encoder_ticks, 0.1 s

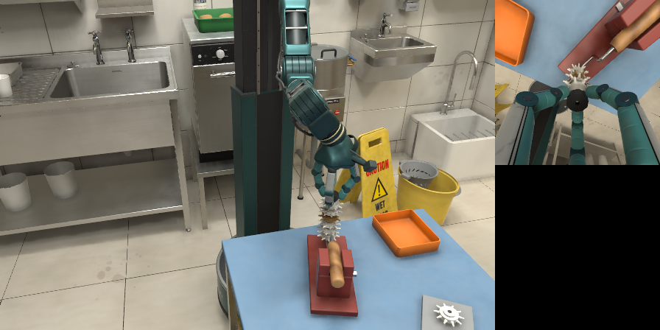R joints 24 45 56 41 -105 89, 595 -147 1028, 0 0 -100, -23 -97 0, 29, tips 0 -23 153, 20 11 153, -20 11 153. Torso joints 830. Base. Camera 1274 -640 1591, -80 33 -50, 39 92 -2
2321,2559,2691,2515,852,3059,29,0,-23,153,20,11,153,-20,11,153,830,0,0,2048

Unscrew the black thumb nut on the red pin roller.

2318,2476,2852,2482,989,3339,37,0,-27,152,24,13,152,-23,13,152,830,0,0,2048
